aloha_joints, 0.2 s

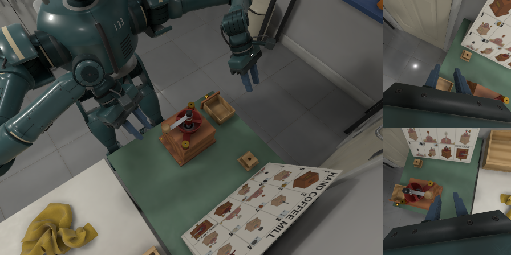R joints 92 31 -64 121 -104 97 60, 430 -48 272, 48 23 -84, 43 -90 0, 30. L joints 97 74 -77 122 -107 90 62, 464 343 240, 52 14 -84, 27 -96 0, 34. Torso joints 341. Base. Camera 743 -138 849, -37 31 -87, 58 81 4
[1.696, 1.291, -1.352, 2.133, -1.868, 1.576, 1.080, 0.31, 1.604, 0.546, -1.124, 2.120, -1.816, 1.690, 1.053, 0.27, 0.341, 0.000, 0.000, 0.000]

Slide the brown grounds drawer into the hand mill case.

[1.696, 1.292, -1.352, 2.134, -1.868, 1.576, 1.080, 0.31, 1.604, 0.546, -1.125, 2.120, -1.817, 1.690, 1.052, 0.27, 0.341, -0.038, 0.000, 0.000]
